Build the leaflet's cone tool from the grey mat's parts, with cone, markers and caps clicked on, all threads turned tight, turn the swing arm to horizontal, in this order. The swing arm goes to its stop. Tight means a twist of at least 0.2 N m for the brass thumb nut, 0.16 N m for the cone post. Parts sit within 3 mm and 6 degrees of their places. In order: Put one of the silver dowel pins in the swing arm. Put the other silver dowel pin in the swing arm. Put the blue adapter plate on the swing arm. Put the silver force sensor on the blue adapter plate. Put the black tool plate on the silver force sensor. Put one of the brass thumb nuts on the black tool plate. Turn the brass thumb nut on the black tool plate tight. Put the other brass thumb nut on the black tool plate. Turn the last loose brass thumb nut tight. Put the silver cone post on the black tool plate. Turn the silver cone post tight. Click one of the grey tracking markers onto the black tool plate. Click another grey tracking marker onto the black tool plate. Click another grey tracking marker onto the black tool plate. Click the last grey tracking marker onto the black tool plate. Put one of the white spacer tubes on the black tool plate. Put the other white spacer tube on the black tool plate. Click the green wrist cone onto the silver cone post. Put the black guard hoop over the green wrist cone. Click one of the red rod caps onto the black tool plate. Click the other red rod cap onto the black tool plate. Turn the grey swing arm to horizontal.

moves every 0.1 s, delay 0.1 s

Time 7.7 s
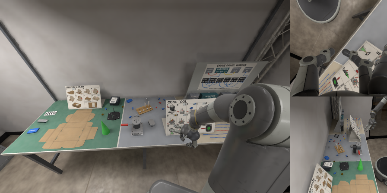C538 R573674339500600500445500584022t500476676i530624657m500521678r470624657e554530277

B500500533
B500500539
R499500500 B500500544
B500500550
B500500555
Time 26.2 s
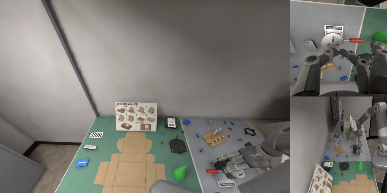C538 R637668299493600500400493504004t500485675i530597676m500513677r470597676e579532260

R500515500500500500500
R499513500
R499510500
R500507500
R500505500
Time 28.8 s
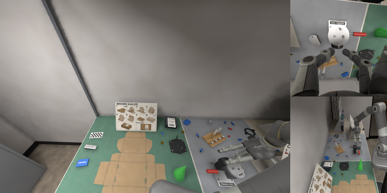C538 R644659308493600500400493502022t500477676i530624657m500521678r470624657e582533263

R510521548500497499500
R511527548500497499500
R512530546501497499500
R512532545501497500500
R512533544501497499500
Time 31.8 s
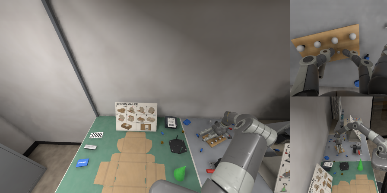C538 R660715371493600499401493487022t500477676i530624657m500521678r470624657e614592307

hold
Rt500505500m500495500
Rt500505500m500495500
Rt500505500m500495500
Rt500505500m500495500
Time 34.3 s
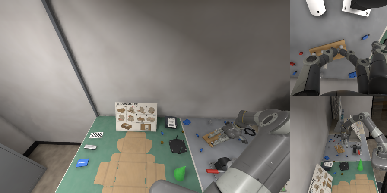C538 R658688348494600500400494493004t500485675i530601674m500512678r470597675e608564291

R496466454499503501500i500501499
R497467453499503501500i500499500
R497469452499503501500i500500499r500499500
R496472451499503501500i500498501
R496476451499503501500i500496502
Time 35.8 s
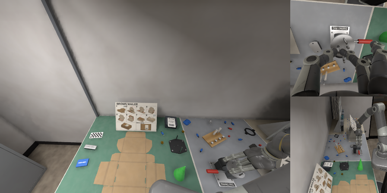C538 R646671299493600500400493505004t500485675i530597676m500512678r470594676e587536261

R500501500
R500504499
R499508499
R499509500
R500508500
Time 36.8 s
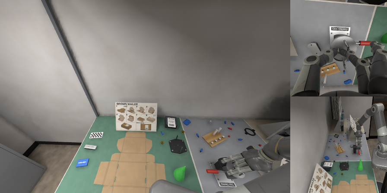C538 R646676298493600500400493505004t500485675i530597676m500512678r470594676e590537262

hold
hold
Rt500506498m500490496
Rt500501500m500499500
Rt500498500m500501500
Rt500497500m500502500
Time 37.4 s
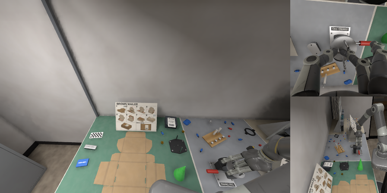C538 R646676298493600500400493505006t500485676i530597676m500514678r470594676e591538262

Rt500496499m500503499
Rt500496500
Ri500502499m500503500r500502499
Ri500514492r500515492
R500494500i500515491r500515492
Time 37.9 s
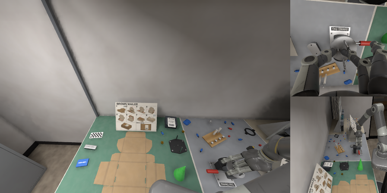C538 R646676298493600500400493505014t500481675i530598675m500517678r470595676e590538262

R499484500r500513493
R495473501502499500500t500491500i500511493m500509500r500512492
R491467503503498500500t500483500i500511492m500517500r500512491
R489468508503498500500t500475500i500510492m500524500r500512491
R488475517504498500500t500477500i500507494m500523500r500509493
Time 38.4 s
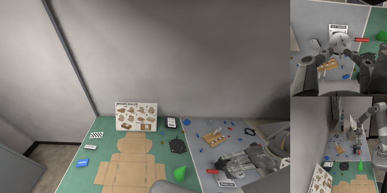C538 R644664300494600503400494503035t500470676i530619662m500528678r470617663e583533259

R488486527505498500500
R489495537505498500500t500491500
R490503545506498500500i500501499r500501499
R490509551506498500500i500501499r500501499
R490514553506498500500
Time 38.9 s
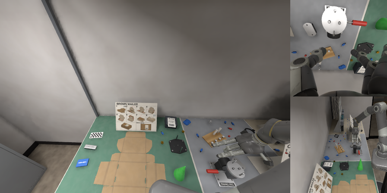C538 R637660319494599512400494498073t500451676i530624658m500547678r470624658e579532260

R489516554506498499500
R489518553506498499500
R488519552507498500500
R488521551507498500500
R489522551506499499500
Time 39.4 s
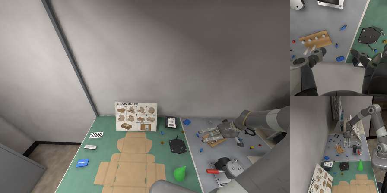C538 R632669348494597522400495494074t500451676i530624657m500548678r470624657e588538271

R488523551506499499500
R488523551506498499500
R490524550506498499500
R490525550506498500500e510525530
R490526550506498500500
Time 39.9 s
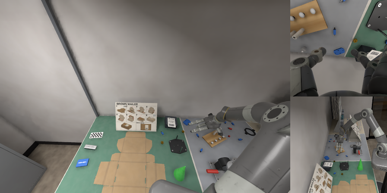C538 R625682377493595531401496490074t500451676i530624657m500548678r470624657e596550287

R490526549506499499500
R491527547506499499500
R491529546505499500500
R492529541504499500500
R494529533504499499500
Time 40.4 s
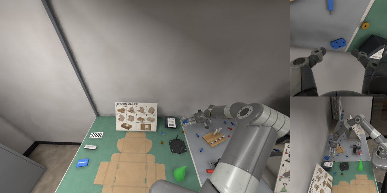C538 R620697403492592539401496487074t500451676i530624657m500548678r470624657e600567304

R496526524
R498522517
R499516510
R500508503501500500500
hold
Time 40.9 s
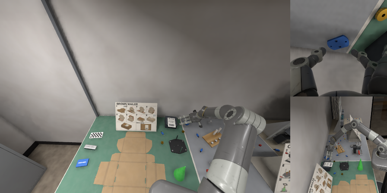C538 R618708414492591541401497486074t500451676i530624657m500548678r470624657e601581314

hold
hold
R499506503
R499511505
R499514505
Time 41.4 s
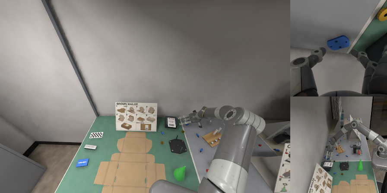C538 R618710415492591541401497486074t500451676i530624657m500548678r470624657e601582314

R499513506
R498515506
R497517507500501498500r500496504
R495516506
R493514505t500504500m500496500r500491509
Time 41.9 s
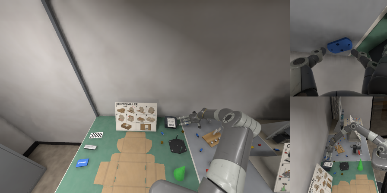C538 R619715418488590542401494485074t500451676i530624657m500548678r470633648e604590316

R492511505t500512500m500488500r500491510
R492510504t500507500m500493500
Rt500507499i500498502m500490498
Rt500517497i500493506m500476494r500490511
R493509502t500526493m500463488r500489511
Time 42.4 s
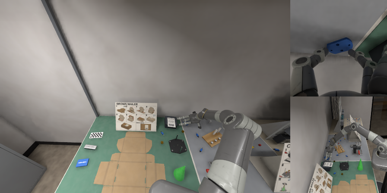C538 R619716418486589543402492484057t500458676i530624657m500539678r470633648e606593315

Rt500526493i500492506m500466488r500490510
Rt500493502i500505495m500516505r500494506
Rt500484505i500507494r500493507
Rr500492508
Rr500487513
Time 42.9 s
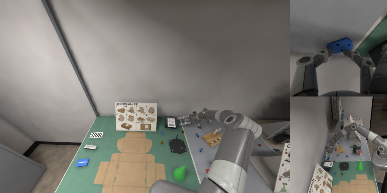C538 R619716418486589543402492484037t500468675i530623658m500529677r470634648e606592315

Rr500486514
Rr500485515
Rr500482516
Rr500482516
Rr500481517
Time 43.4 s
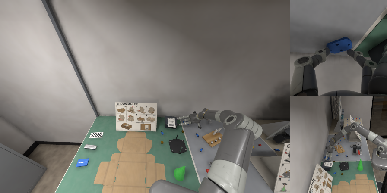C538 R619716418485589543402492484049t500463676i530625657m500535678r470632650e606592315

Rr500482516
R494510503r500481516
R495501502498505492500r500480517
R496490499498507492500r500478518
R500479494498510493500r500478517
R504471486498513494500r500482513e469456501
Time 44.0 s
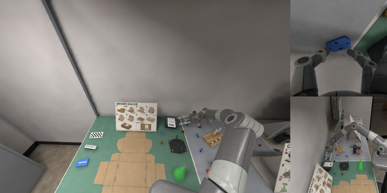C538 R618713417487589543401493486049t500463676i530625657m500535678r470624657e605588314

R508465478499516496500r500502499
R510463472499519497500r500510493
R511465468499520499500r500513491
R510468467499521500500r500510492
R510471465499521500500
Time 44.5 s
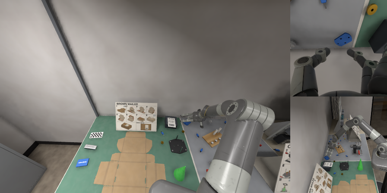C538 R623695405505590543401497517049t500463676i530625657m500535678r470618662e592564309

R508473465499521500500
R507475464499521500500r500504496
R507476463499522500500
R507478462498522500500
R507480462498522500500
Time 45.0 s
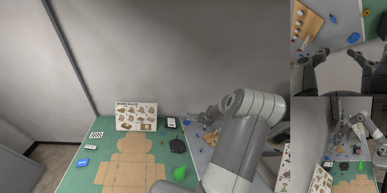C538 R628680385521590538416497555049t500463676i530625657m500535678r470622660e574547301

R508482461499522500500
R508483461499522500500
R507483460498522500500
R507485460498522500500e465493498
R507486460499522500500
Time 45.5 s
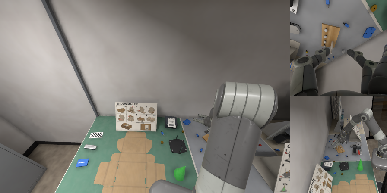C538 R632669363534590526446496584049t500463676i530625657m500535678r470622659e556538295

R507487459498523500500
R507489458498523500500
R506490458498522499500
R506491458498522499500
R506492457498522500500
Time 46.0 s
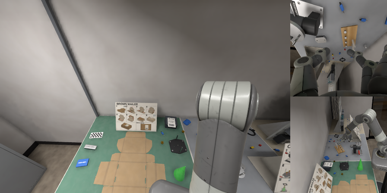C538 R636662339542590509486496599049t500463676i530625657m500535678r470622659e543536292

R506492456498522500500
R506492457499522500500
R505494458499521500500e488505506
R505495460498519500500e490506509
R504497465498517500500e494506509
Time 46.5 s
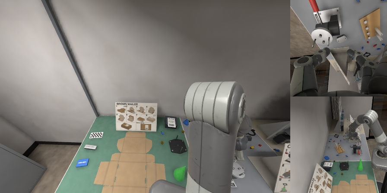C538 R638657315541591492527496596049t500463676i530625657m500535678r470622659e536536292

R503500471498514500500e498505510
R503505478499510500500e501506511
R502508486499507500500e503506511
R501506493e502504507
hold
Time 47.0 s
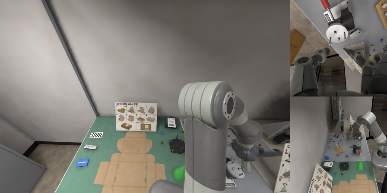C538 R640659300538591482549497587049t500463676i530625657m500535678r470622659e535538296

hold
hold
R499500506501503501500
R497500513502507503500
R496504520502510504500
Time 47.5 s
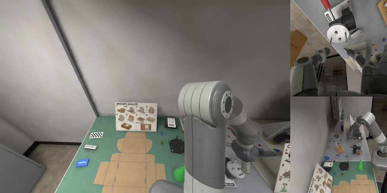C538 R640659301537591481551497586049t500463676i530625657m500535678r470622659e535539297

R495510525503512504500
R494515531504515505500
R493517535505517506500
R492518538507518506500
R491518540508519506500e510520522
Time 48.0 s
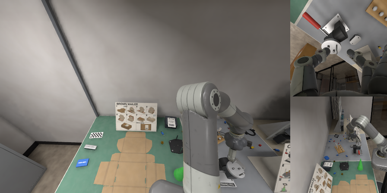C538 R636665316524595478572498570049t500463676i530625657m500535678r470622659e539547309

R491517540508520505500
R491517540508520505500
R492517540509520504500
R491517540510520503500
R491516539510519503500
